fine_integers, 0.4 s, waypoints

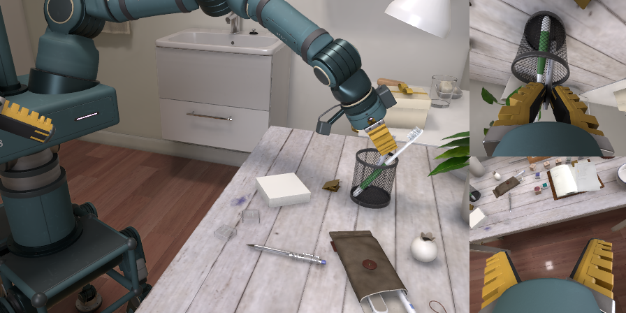R 497 -206 216, 66 21 -72, 26 -96 -4, 87. L 795 369 123, 45 37 -81, -59 81 4, 7. Camera 1023 -401 455, -56 70 -44, 78 62 1
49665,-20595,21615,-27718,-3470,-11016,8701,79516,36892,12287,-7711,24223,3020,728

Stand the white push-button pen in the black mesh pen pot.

49668,-20579,21613,-27718,-3471,-11015,8699,79521,36894,12309,-7704,24227,3018,1923
